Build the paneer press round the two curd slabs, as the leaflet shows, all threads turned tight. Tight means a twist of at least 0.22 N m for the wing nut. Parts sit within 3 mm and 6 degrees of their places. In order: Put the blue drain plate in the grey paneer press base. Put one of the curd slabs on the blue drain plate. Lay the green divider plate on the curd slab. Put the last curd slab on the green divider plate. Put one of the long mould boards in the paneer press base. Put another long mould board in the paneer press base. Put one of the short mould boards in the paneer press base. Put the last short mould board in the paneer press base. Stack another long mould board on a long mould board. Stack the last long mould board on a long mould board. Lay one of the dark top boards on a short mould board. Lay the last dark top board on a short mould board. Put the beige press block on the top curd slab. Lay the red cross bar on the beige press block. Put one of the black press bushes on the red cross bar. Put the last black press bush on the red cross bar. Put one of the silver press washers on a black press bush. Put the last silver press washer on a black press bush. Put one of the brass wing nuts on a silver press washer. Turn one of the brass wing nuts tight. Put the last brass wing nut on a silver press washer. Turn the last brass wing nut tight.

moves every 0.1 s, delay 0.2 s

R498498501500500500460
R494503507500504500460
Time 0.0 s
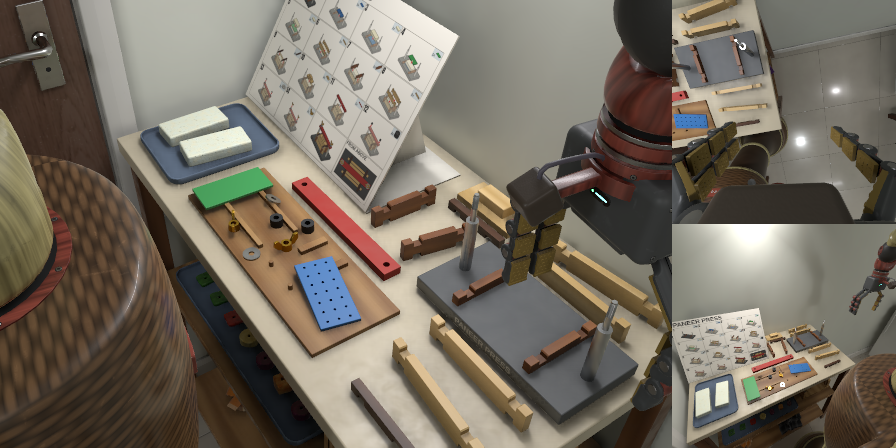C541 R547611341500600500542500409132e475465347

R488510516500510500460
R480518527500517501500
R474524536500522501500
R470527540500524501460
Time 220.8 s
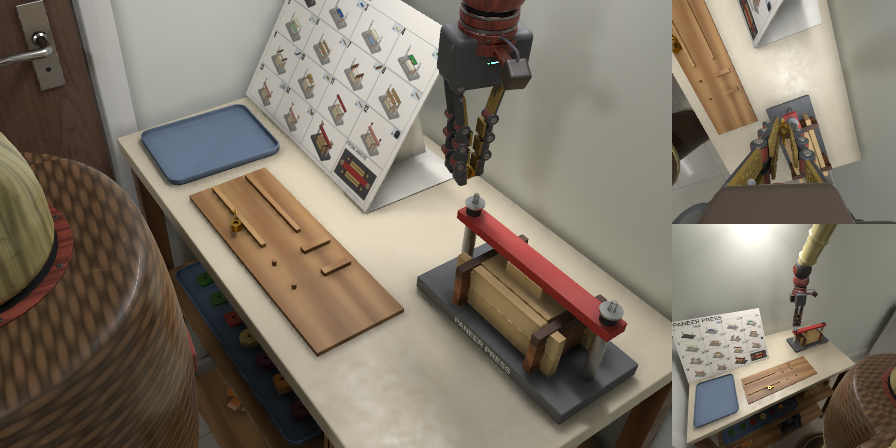C541 R542632429500600500595500532015e483482392

R502510498500498499500
R500507499
R499504499
R499503498
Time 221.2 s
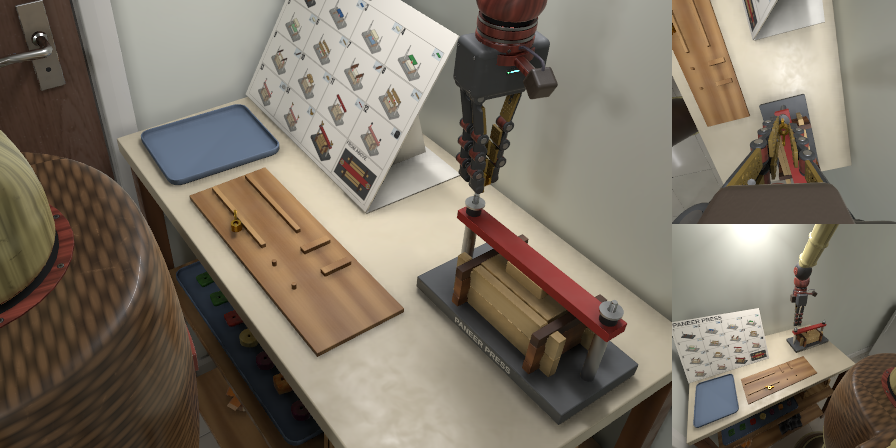C541 R544635428500600500593500537015e486485392

R499502498
hold
hold
R499498499
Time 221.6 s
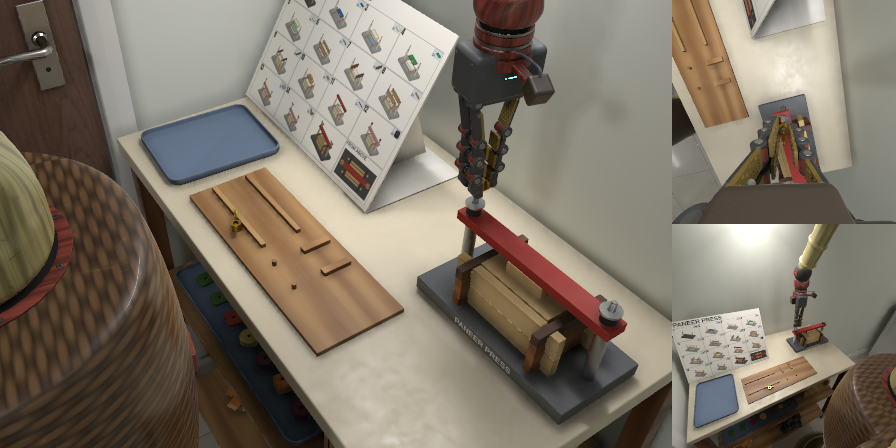C541 R544637428501600500593499536015e486485392

hold
R499500499
R499503499
R499505499
R499504498
R499504498
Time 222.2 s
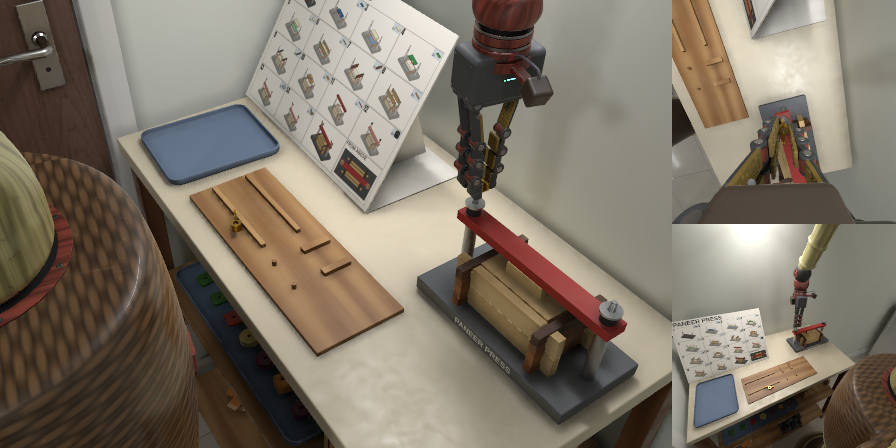C541 R544638428500600500593500536015e487486393

R499504498
R499503499
hold
hold
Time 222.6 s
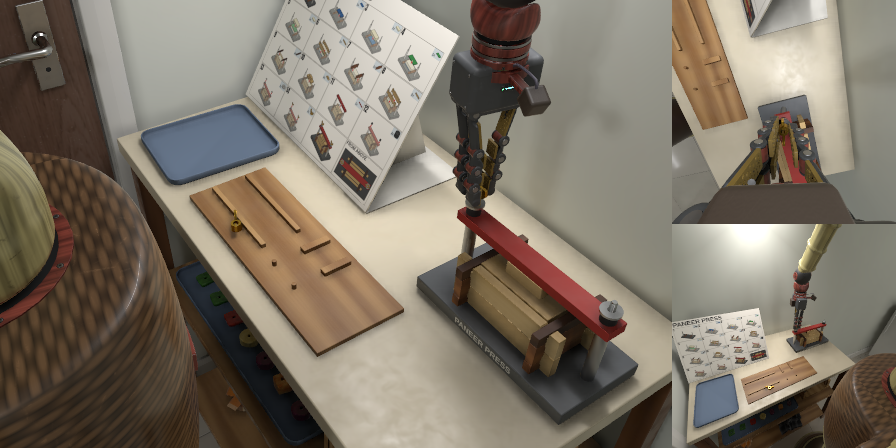C541 R544640428501600500593499536015e488488393

hold
R499500499
R499501498500500501500
R499502498
R499501498500503501500
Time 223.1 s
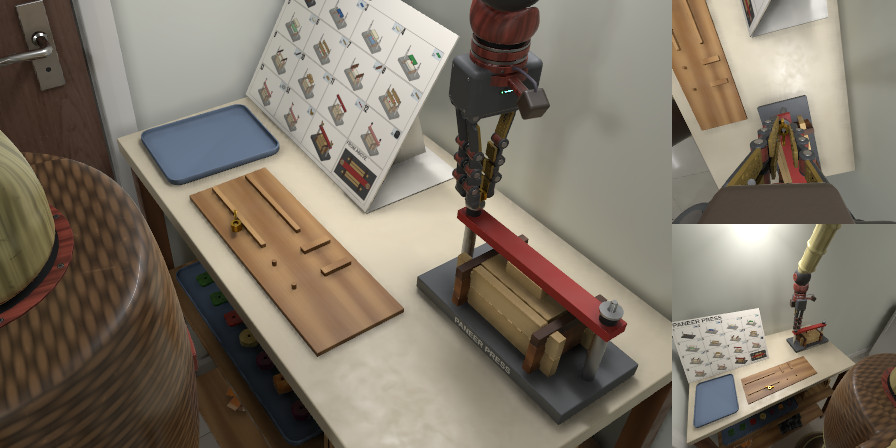C541 R544641428500600500593500536015e488488394

R499501498501521500500
R499501498501542500500
R499500498500553500500
R499500498500555501500
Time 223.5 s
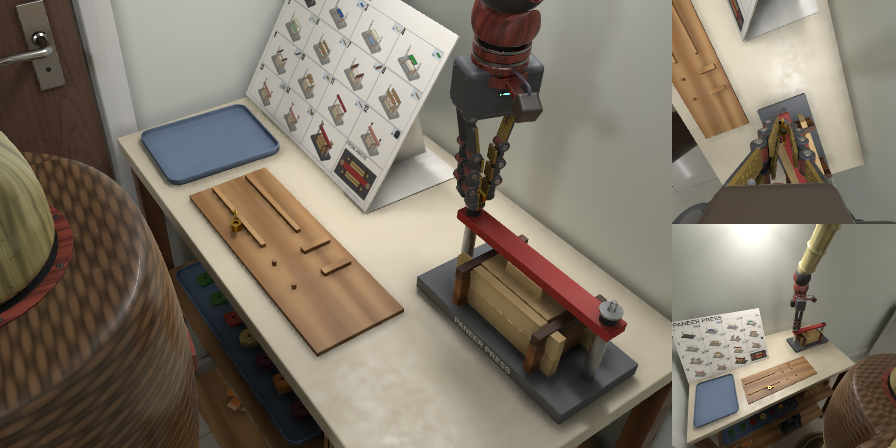C541 R544641428500600501600500509015e488489393

R499500498500555501500
R499500498501556500500
R499500498500556500500
R499500498500556500500
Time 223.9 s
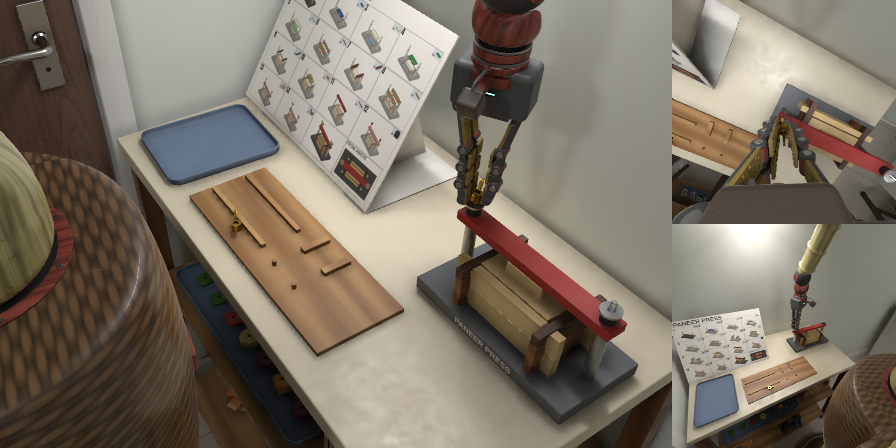C541 R544641428500600500577500436015e488489394

R498500498500555500500
R498500498501555500500
R498500498501555500500
R499500498501556500500
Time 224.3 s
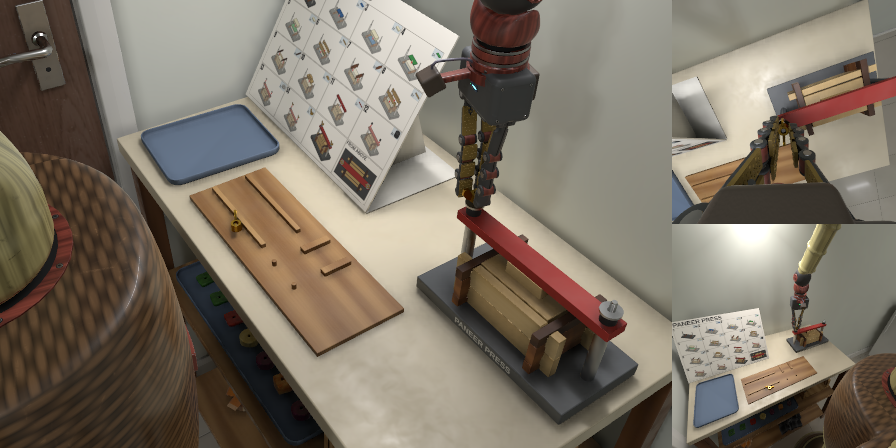C541 R544641428501600500500500400015e488488394

R499500498500556501500
R499499498501556501500
R499499499501555500500
R499499499500555500500
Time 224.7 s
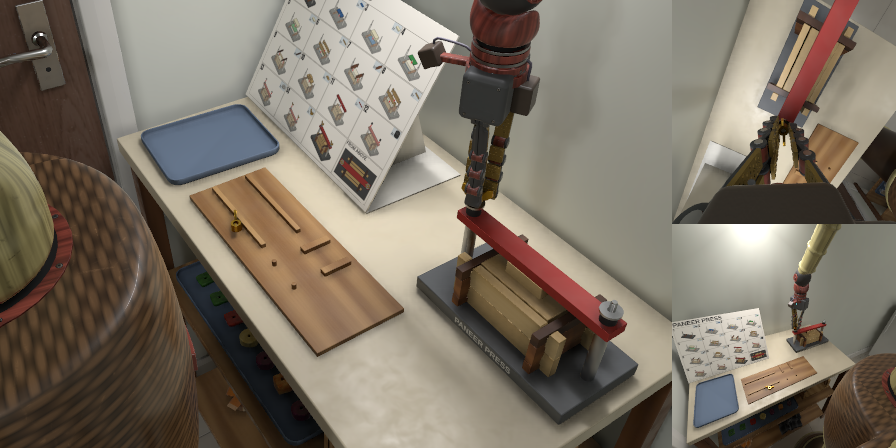C541 R544641428500600501429500430015e488489393

R499499499500555500500
R499499499500555500500
R499499499500555500500
R499499499500555500500
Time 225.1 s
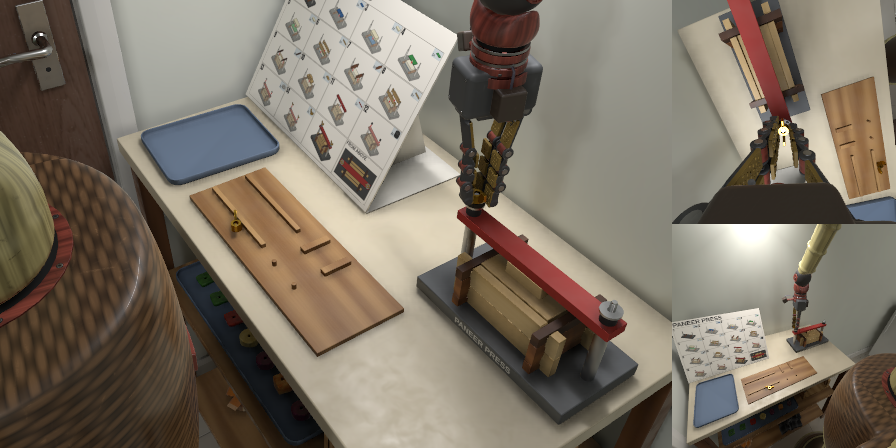C541 R543641428500600500400500501015e488489394

R499499499500555500500
R499500499500550500533
hold
R499499498500503500500
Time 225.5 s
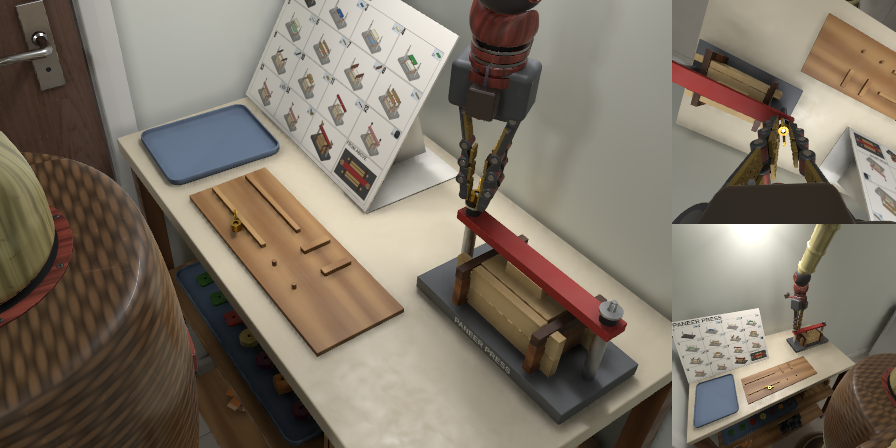C541 R543642428500600500425500567015e488489394

R499499498500488500500
R499499498500481500500
R500498499500467500500
R500498498500453500500
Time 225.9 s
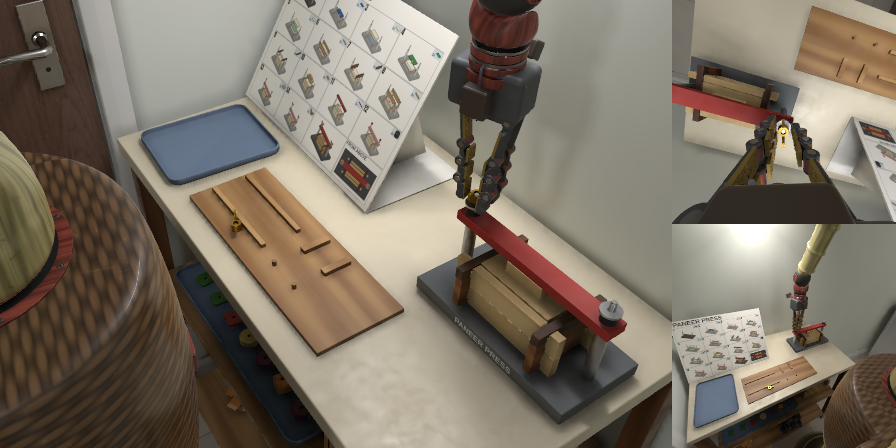C541 R543642428500600500417500556031e488489394

R500498498501446500500
R499498498501445500500
R499498498500444500500
R500498499500444500500
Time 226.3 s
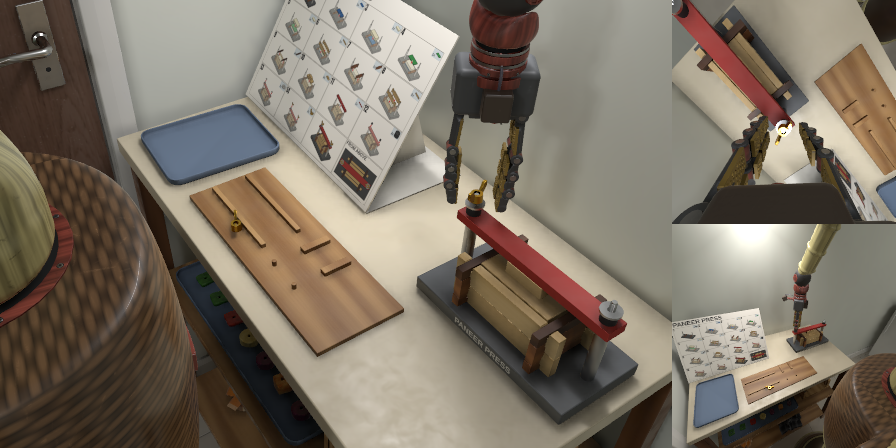C541 R543642428500600501401500488048e488489393

R500498499500444500500
R500498499500445500500
R499499498500445500500
R500499498500445500500
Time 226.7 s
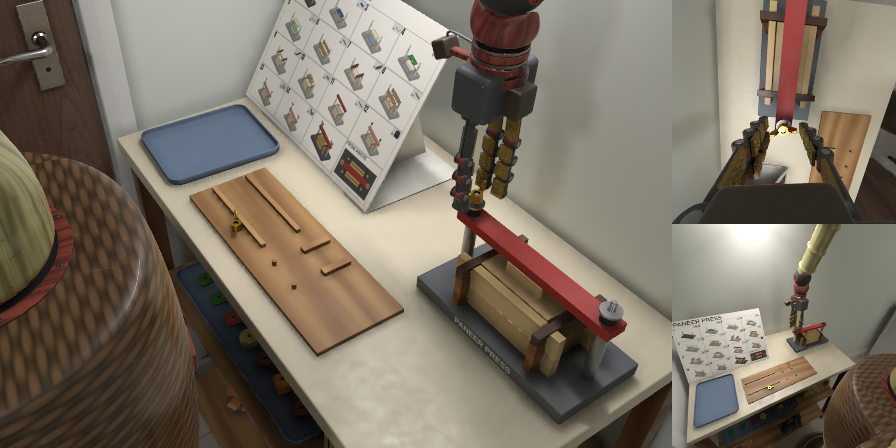C541 R543642428500600500448500415048e488489393

R500499498500444499500
R500498499500444499500
R499498499500444500500
R500498499500445500500
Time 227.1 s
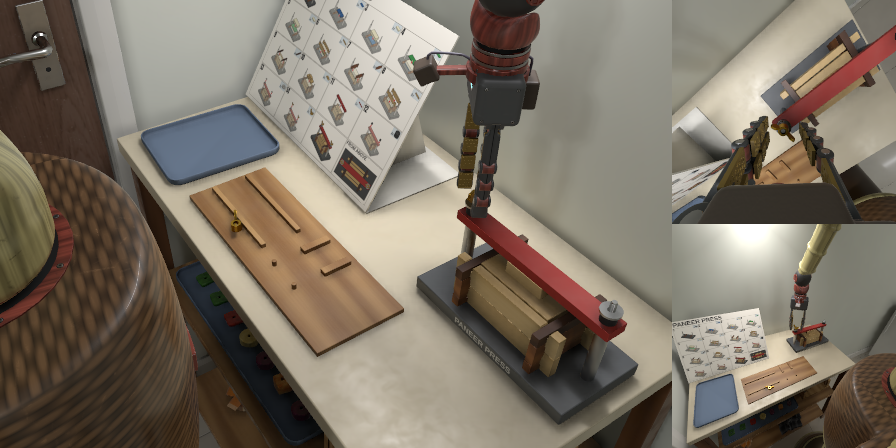C541 R544642428501600500515500401048e488489393

R500498499500445500500
R500498499500444500500
R499498499500444500500
R499499499500445500500
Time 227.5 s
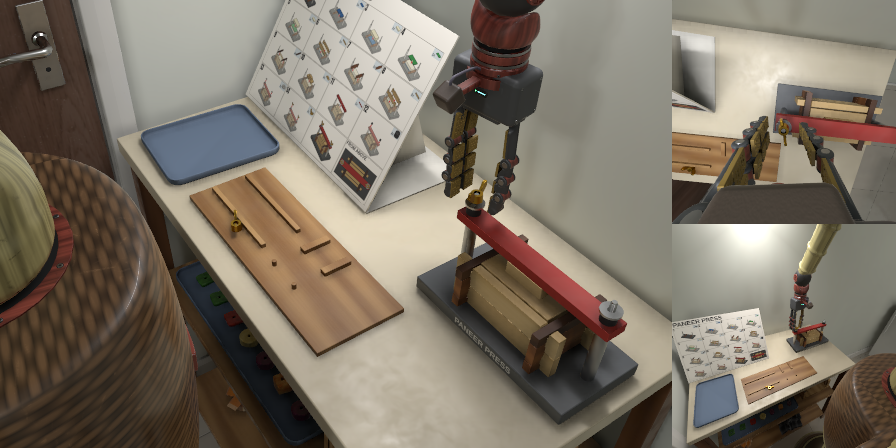C541 R544642428500600500586500450048e488489393

R499499499500445500500
R499498499500444500500
R499498499500444500500
R499498499500444499500
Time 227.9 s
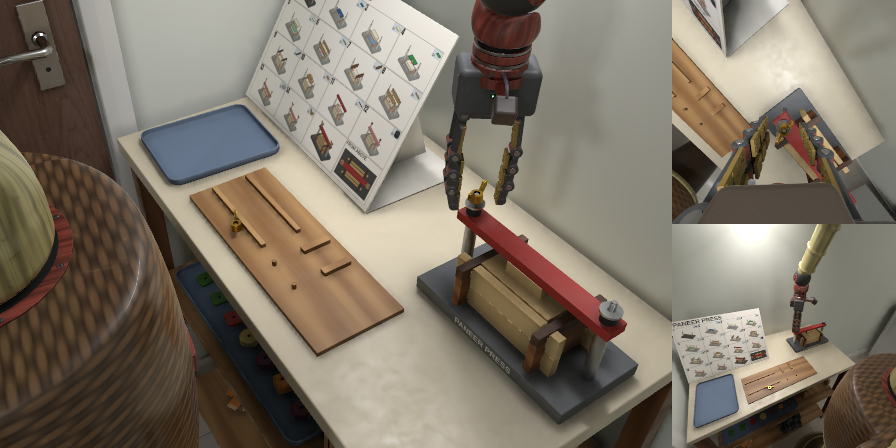C541 R544642428499600500596501527048e489489394

R499499499500445499500
R499498499500445500500
R499498499500445500500
R500498499500444500500
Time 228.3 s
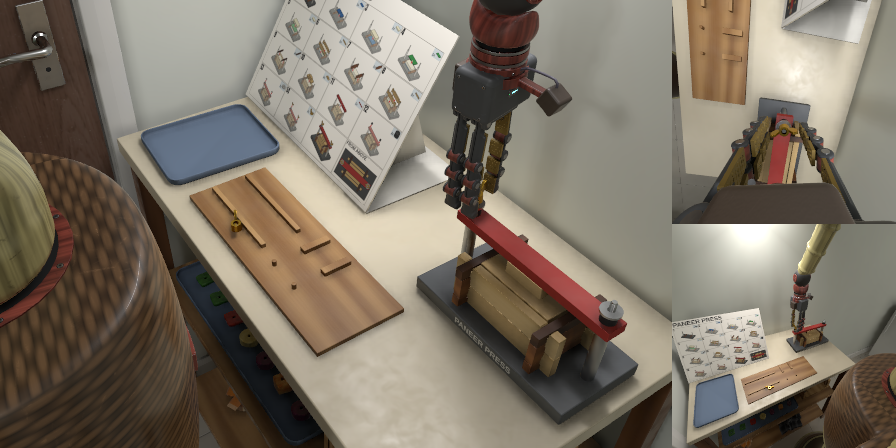C541 R543642428500600500557500582048e488489394

R499499498500444500500
R499498498500448500500
R499498498500467500500
R499498499501487500500
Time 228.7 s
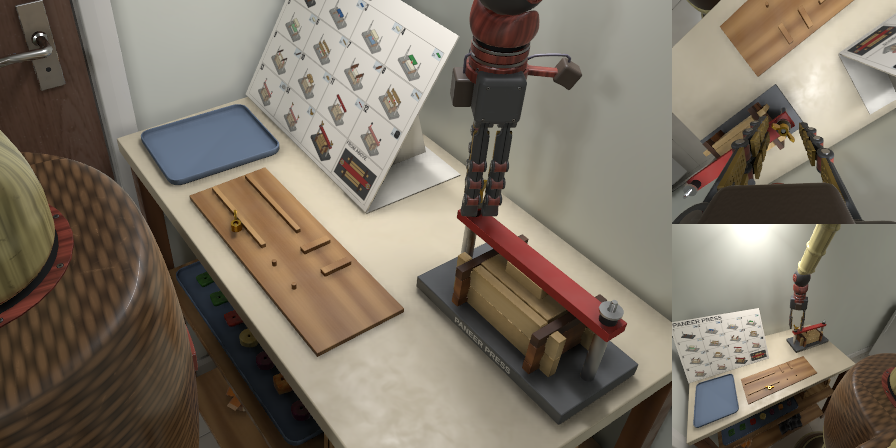C541 R543642428500600500483500598048e488489394

hold
R500499498500500500462
R500498498
hold
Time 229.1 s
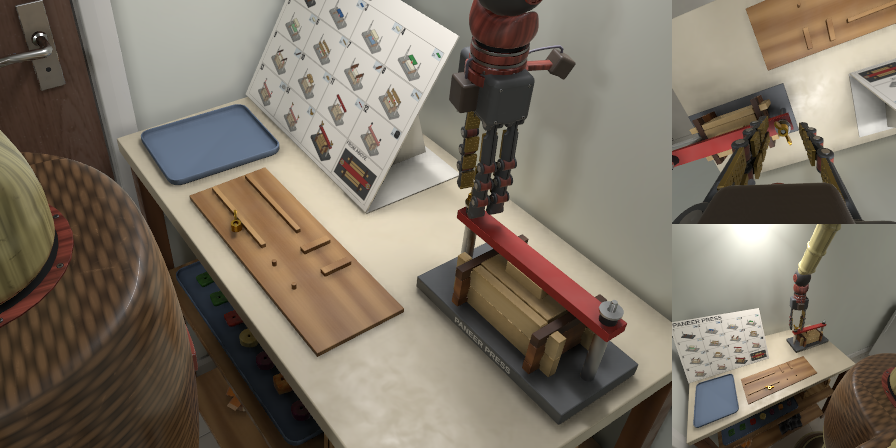C541 R543642428500600500471500596048e488489394

R499498499
hold
hold
hold
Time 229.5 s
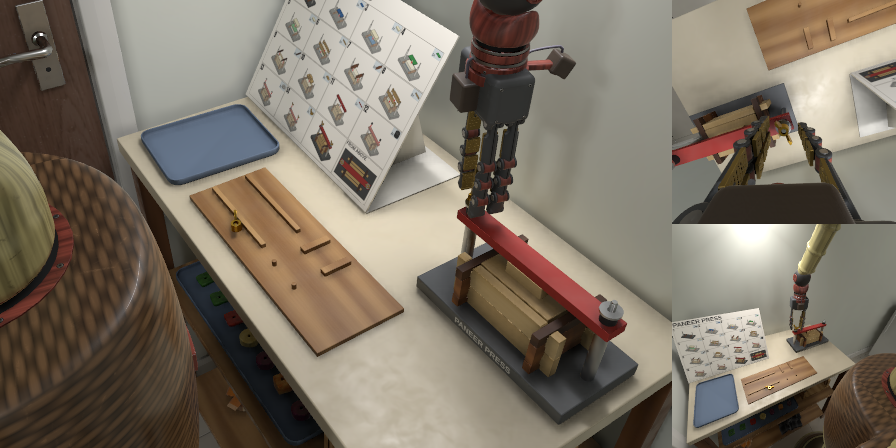C541 R543642428500600500471500596033e488489394

hold
hold
hold
hold
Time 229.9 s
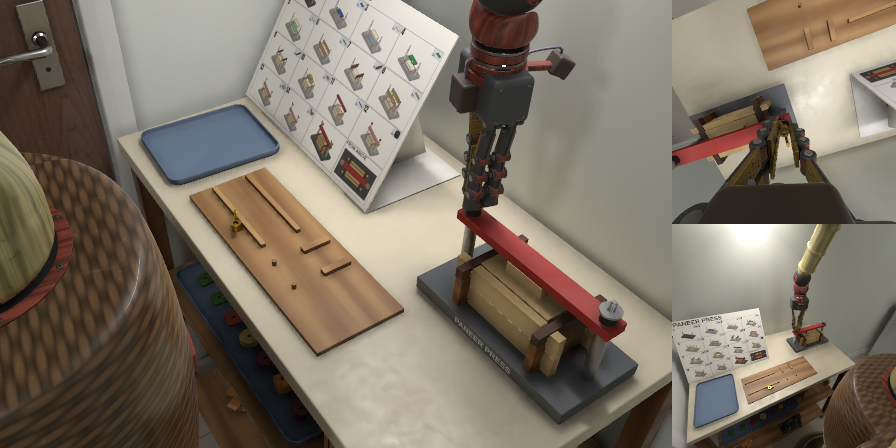C541 R543642428500600500471500596016e488489394

hold
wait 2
R500498500500523500500
R500498500500546500500
R501498499501558500500
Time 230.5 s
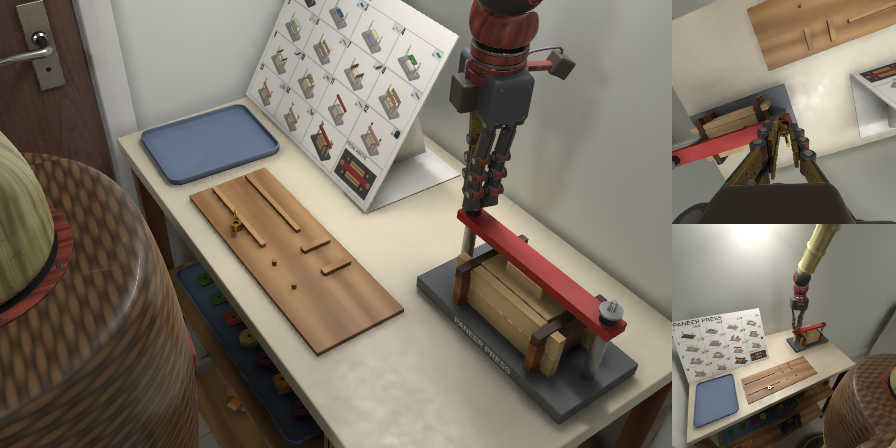C541 R543642428500600500482500598016e488489394

R501498499501558500500
R501498499500559500500
R501498499500559500500
R501498498500559500500
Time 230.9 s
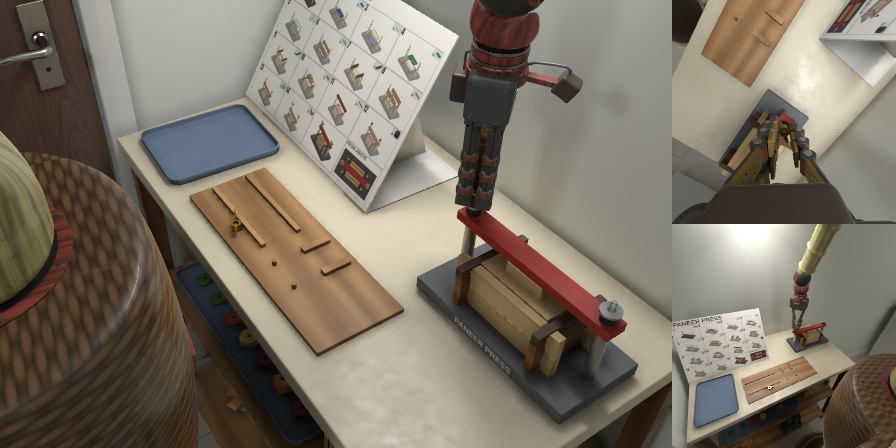C541 R543642428500600500559500581016e488489394

R500498498500558500500
R500498497500558500500
R500498497500558500500
R500498497500558500500
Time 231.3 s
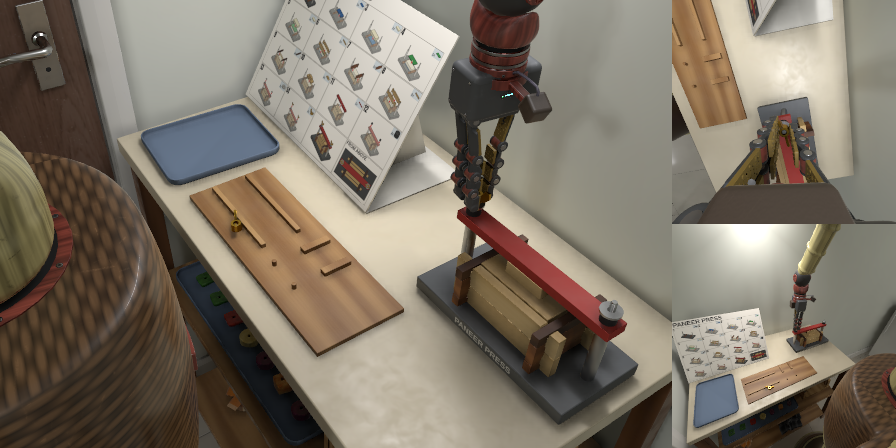C541 R544642429500600501599500511016e488489394

R499498497500559501500
R499498497500559501500
R498498497500558500500
R498498497501558500500
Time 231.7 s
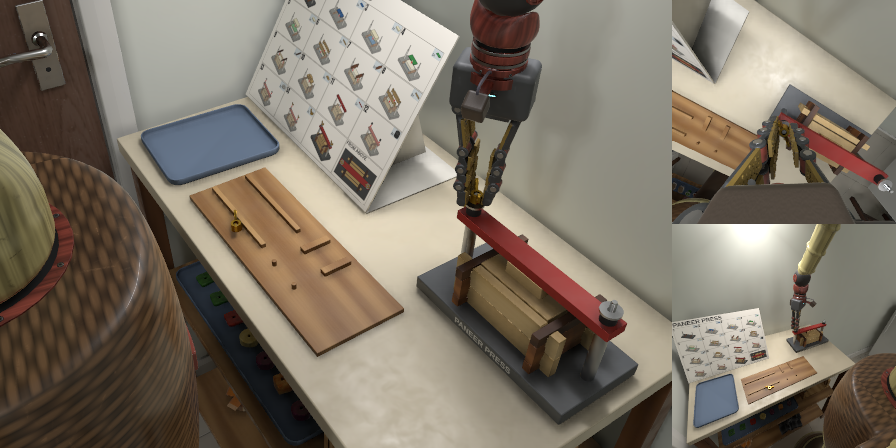C541 R544642428500600500575500434016e488489394

R498498497501558500500
R498498497501558501500
R497498497501558501500
R497498497500559501500
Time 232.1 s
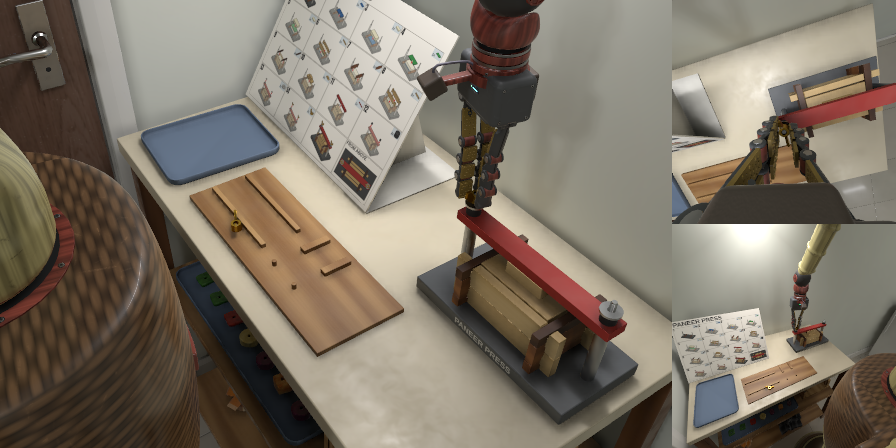C541 R544642428501600500502500400016e488489393

R497498498500559500500
R497498498500558500500
R497498499501558500500
R497498499501558500500
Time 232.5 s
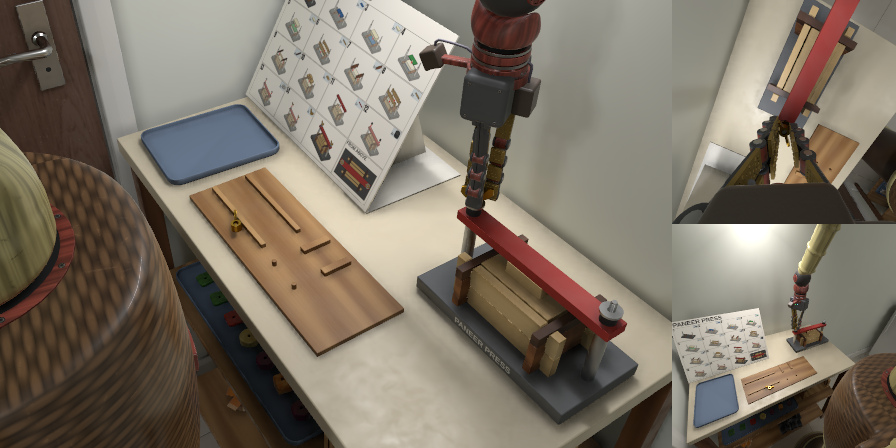C541 R544642428501600500428500431016e488489394

R497498499501558500500
R498498500501558500500
R498498500501558500500
R498498500501558500500
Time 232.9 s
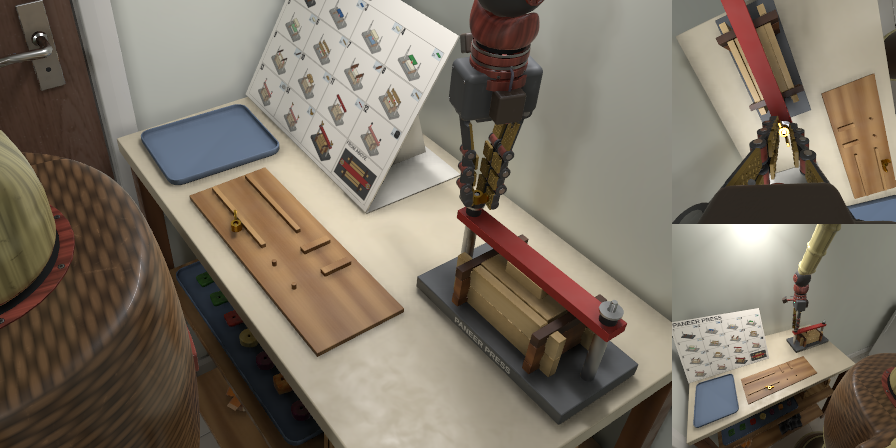C541 R544642428501600500400501496016e488489394

R499498500501554500532
R499498500
R499498500501503500500
R499498500501488500500
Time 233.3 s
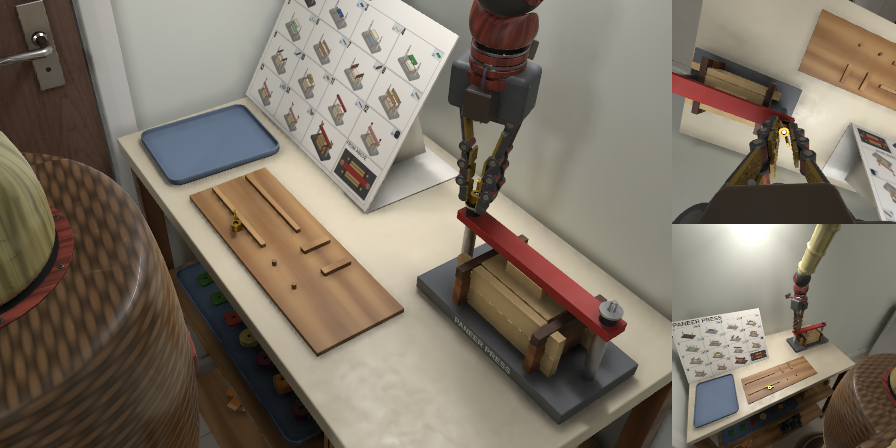C541 R543642428500600500426500567016e488489394

R499498500500481500500
R499499499500467500500
R499499498500453500500
R499499497501446500500
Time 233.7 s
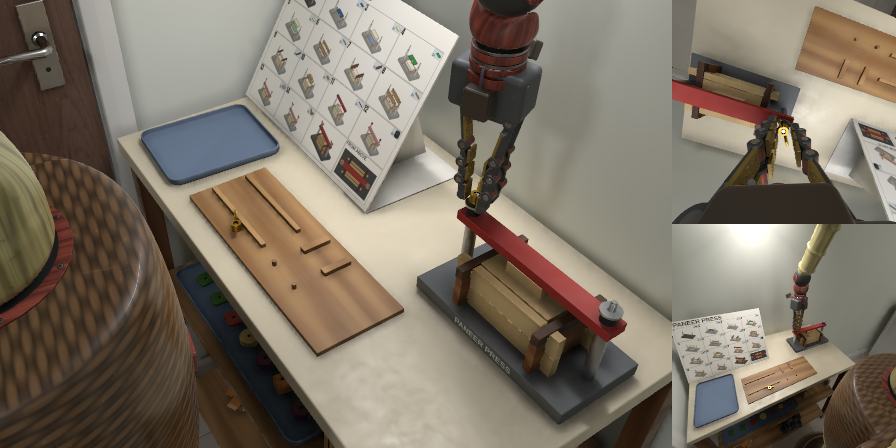C541 R543642428500600500414500552028e488489394

R500498497501445500500
R500498498500444500500
R500498499500444500500
R499498499500444500500
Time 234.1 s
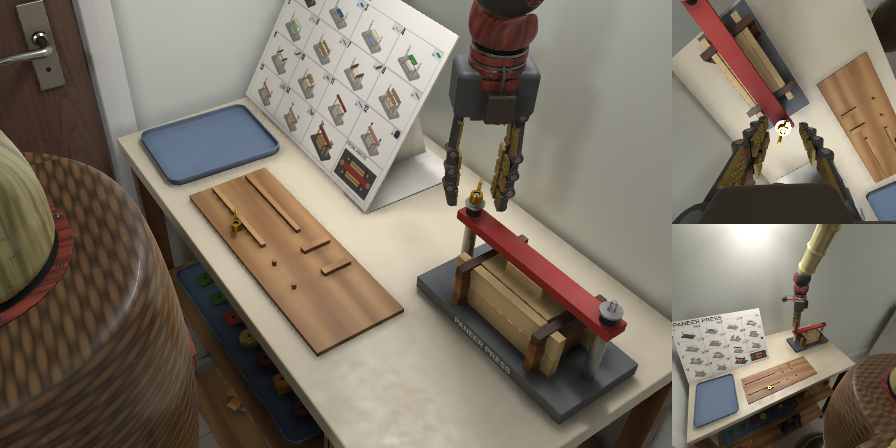C541 R543642428500600500405500468048e488489393

R499498498500445500500
R500498498500445499500
R500499498500445500500
R500498499500444500500
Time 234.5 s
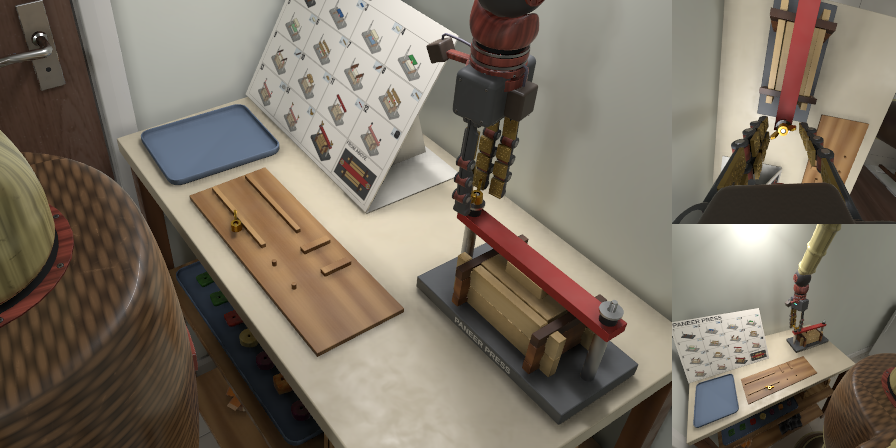C541 R543642428500600500447500415048e488489393

R500498499500444500500
R500498499500444500500
R499499499500445500500
R499498499500445500500
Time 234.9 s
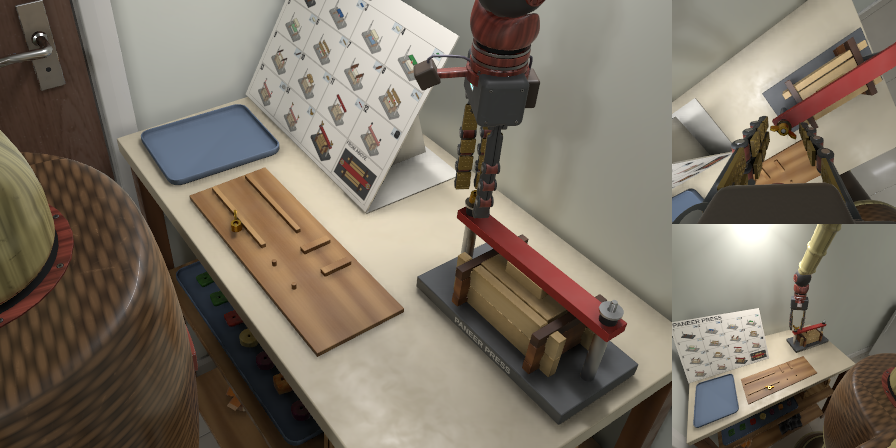C541 R544642428500600500524500403048e488489393

R500498499500444500500
R500498499500444500500
R500499499500445500500
R499499499500445500500
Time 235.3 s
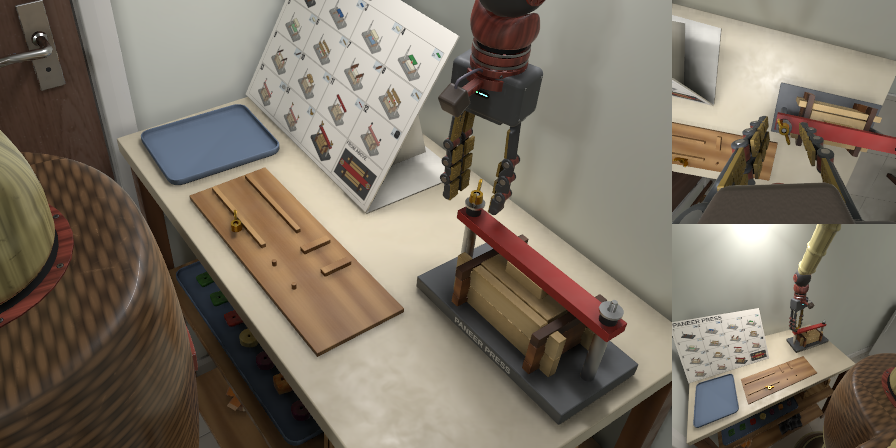C541 R544642428500600500591500458048e488489394

R499498499501444500500
R499498499501444500500
R499498499500444499500
R499499499500445499500
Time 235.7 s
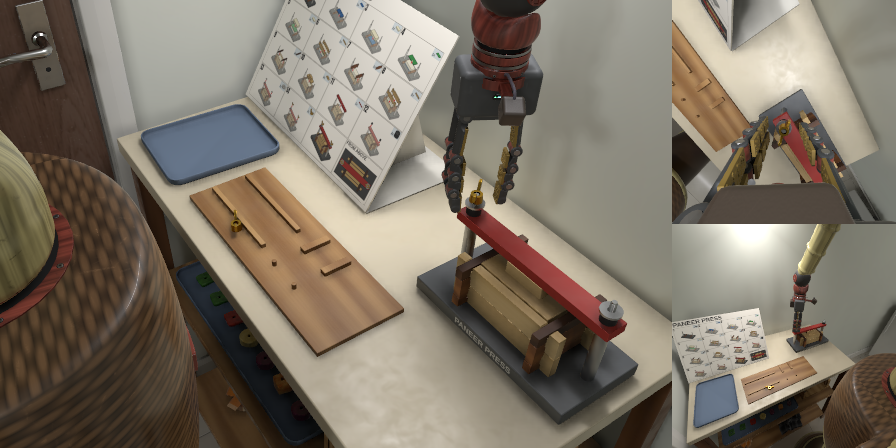C541 R544642428499600500596501526048e489489393

R499498499500445500500
R499498499500445500500
R500498499500444500500
R499499498500444500500
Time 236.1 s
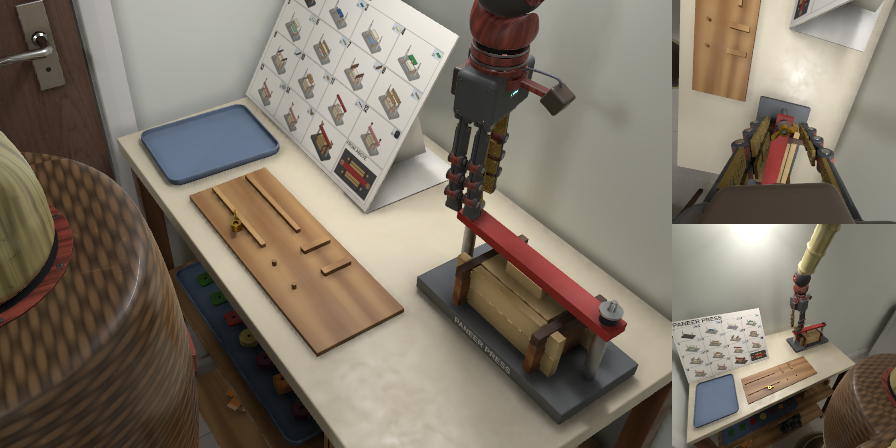C541 R544642428500600500540500592048e488489394

R499498498500448500500
R499498498500467500500
R499498499501487500500
hold
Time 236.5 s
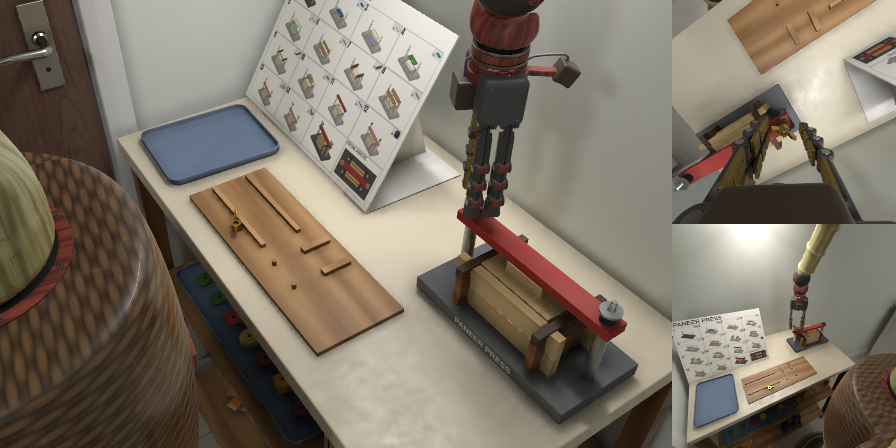C541 R543642428500600500474500596048e488489394

R499498498500500500462
hold
R500498499
hold
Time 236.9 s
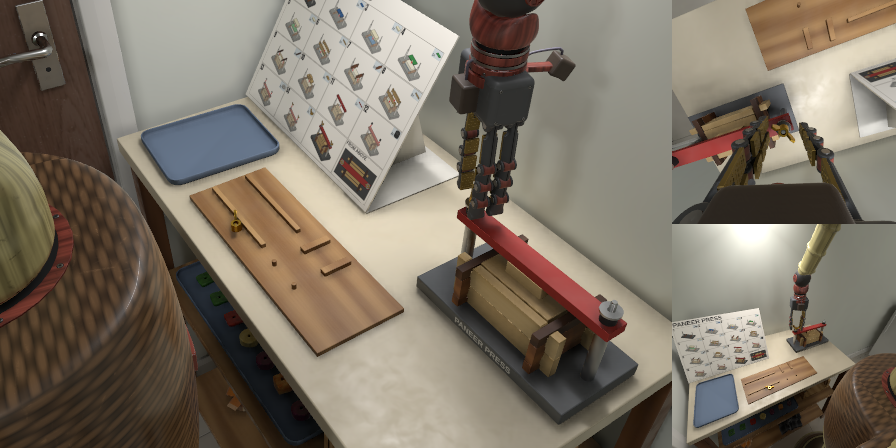C541 R543642428500600500471500596048e488489394

hold
hold
hold
hold
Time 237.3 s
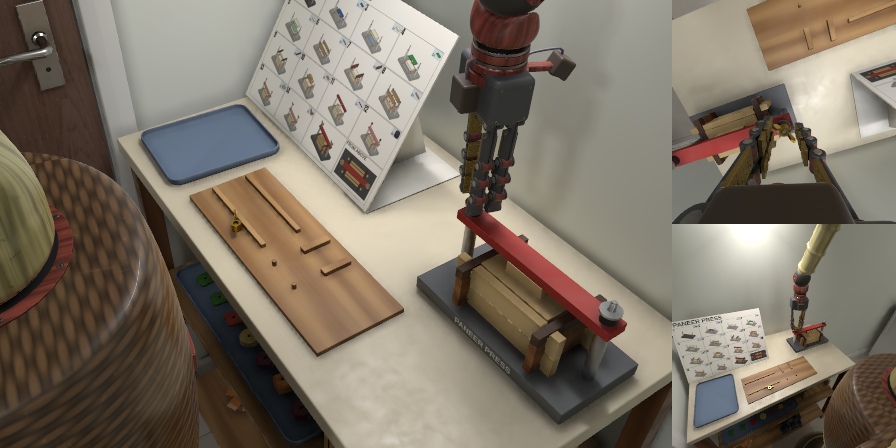C541 R543642427499600500471500596023e488489394

hold
hold
R500498500501500499493
R500498500501500499504
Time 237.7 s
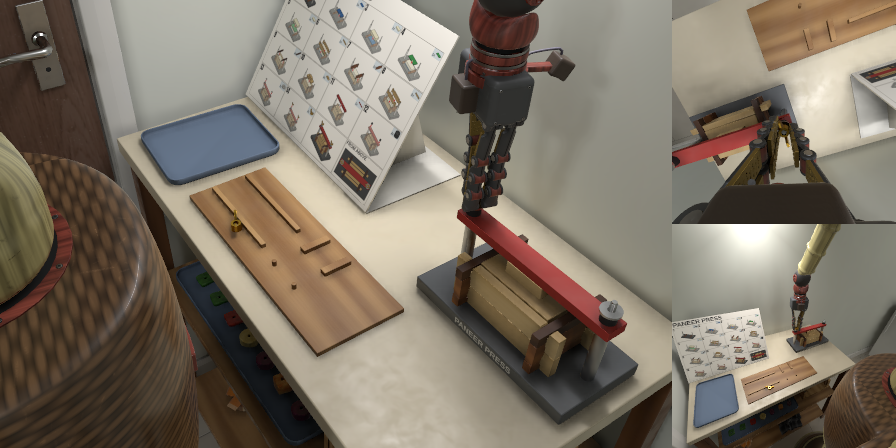C541 R543642428499600500471500596016e488489394

hold
R500498500500500500500
hold
hold
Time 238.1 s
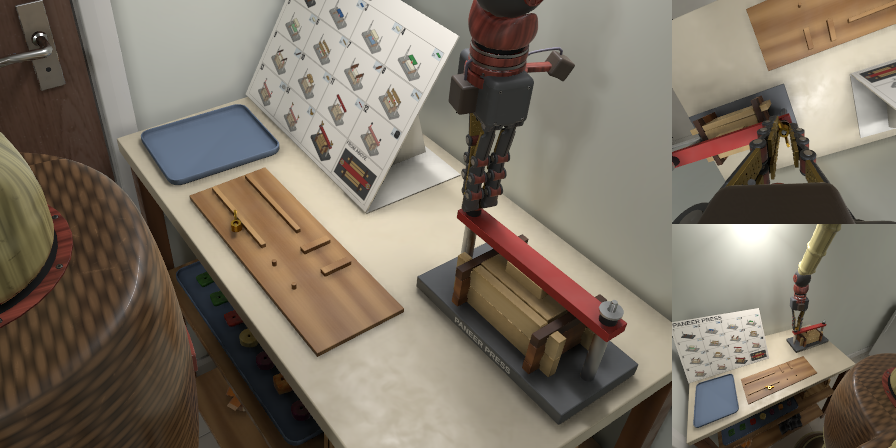C541 R543642428500600500471500596016e488489394

hold
hold
R501498500501523500500
R501498500501546500500
R501498500500558500500
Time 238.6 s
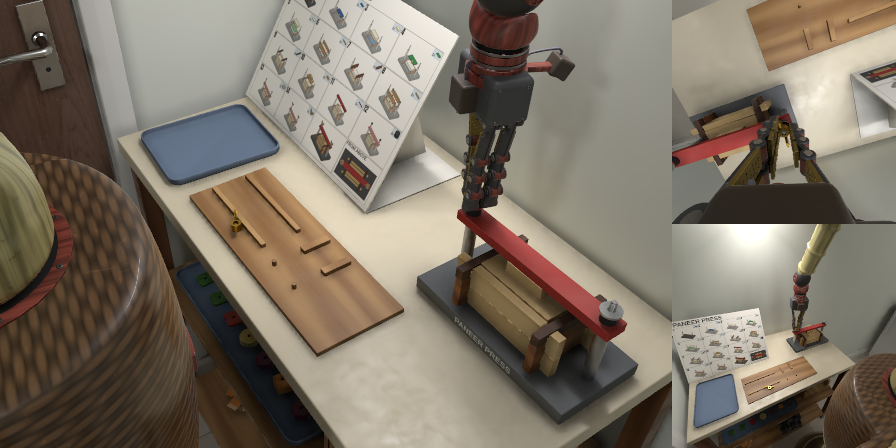C541 R543642428500600500474500596016e488489394

R501498499500558500500
R501498499500558500500
R501498498500559500500
R501498498500559500500
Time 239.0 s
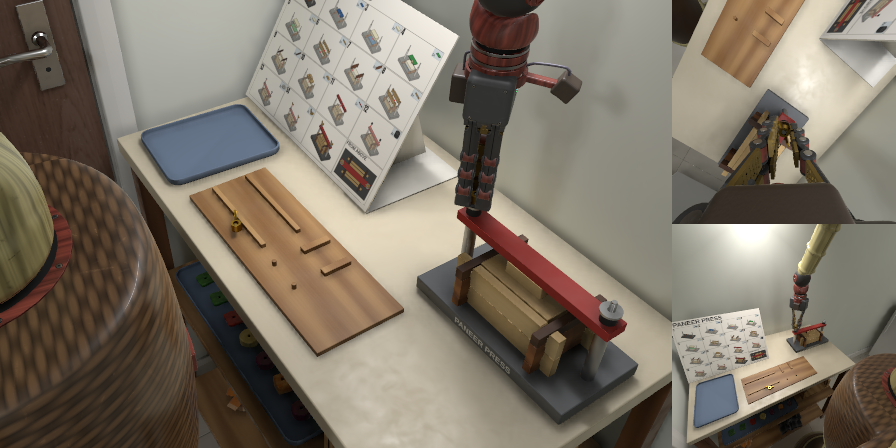C541 R543642428500600500559500581016e488489394

R501498498500559500500
R500498497500559500500
R500498497500559500500
R500498497500558500500
